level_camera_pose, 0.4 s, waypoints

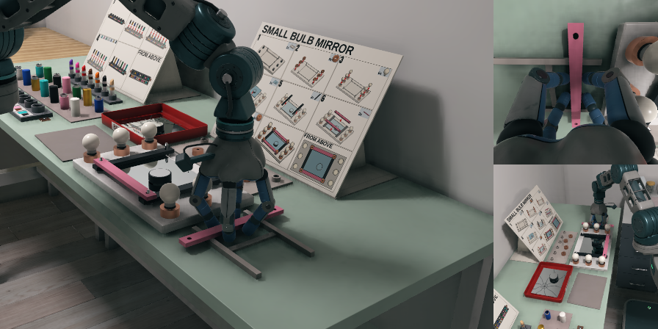R -7 483 902, 0 100 0, 11 0 99, 38, tips 0 -28 158, 28 0 158, 0 30 157, -28 0 158. Camera 501, 1 38 92, 100 -4 0
R498621475500600500511500599038t500500500i500500500m500500500r500500500

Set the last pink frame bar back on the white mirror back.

R498621475500600500511500599019t500505498i493500498m500494498r508500497
